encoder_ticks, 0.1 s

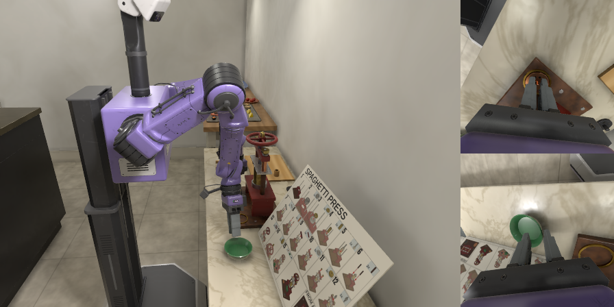R joints 132 18 23 134 -75 -60 99, 342 -244 52, 5 -38 -92, -14 91 -39, 28. L joints 103 24 56 115 -72 -69 45, 383 58 36, 0 0 -100, 88 48 0, 11. Torso joints 716. Base. Camera 229 -991 673, 12 90 -41, 99 -12 1
3547,2258,2307,3573,1197,1362,3180,28,3221,2326,2683,3359,1232,1260,2562,11,716,0,0,2048

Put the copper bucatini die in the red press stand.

3539,2256,2305,3569,1189,1365,3184,28,3221,2324,2683,3357,1236,1257,2562,0,716,0,0,2048
